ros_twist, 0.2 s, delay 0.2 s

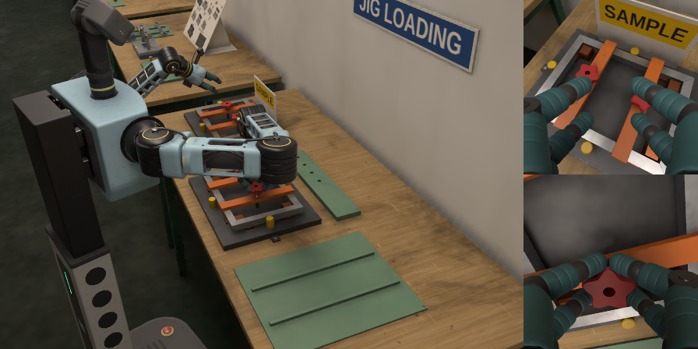R 391 -160 90, 0 0 -100, 87 -50 0, 1, tips 19 -10 127, 19 7 126, -19 21 130, -19 -23 131. L 555 329 207, 75 13 -65, 17 -99 0, 31, tips 19 24 131, 19 -24 131, -19 -24 131, -19 27 131. Base. Camera -355 -1258 966, 48 69 -54, 80 -59 -4

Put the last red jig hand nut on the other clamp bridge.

right_twist: {linear: {x: -0.001, y: 0.000, z: -0.003}, angular: {x: 0.00, y: 0.00, z: 0.00}}
right_gripper: {position: 0.000}
right_thumb: {thumb_x: 0.000, thumb_y: 0.000, thumb_z: 0.000}
right_index: {index_x: 0.000, index_y: 0.000, index_z: 0.000}
right_middle: {middle_x: 0.000, middle_y: 0.000, middle_z: 0.000}
right_ring: {ring_x: 0.000, ring_y: 0.000, ring_z: 0.000}
left_twist: {linear: {x: 0.000, y: 0.000, z: 0.000}, angular: {x: 0.00, y: 0.00, z: 0.00}}
left_gripper: {position: 0.031}
left_thumb: {thumb_x: 0.000, thumb_y: 0.000, thumb_z: 0.000}
left_index: {index_x: 0.000, index_y: 0.000, index_z: 0.000}
left_middle: {middle_x: 0.000, middle_y: 0.000, middle_z: 0.000}
left_ring: {ring_x: 0.000, ring_y: 0.000, ring_z: 0.000}
cmd_vel: {linear: {x: 0.000, y: 0.000}, angular: {z: 0.00}}
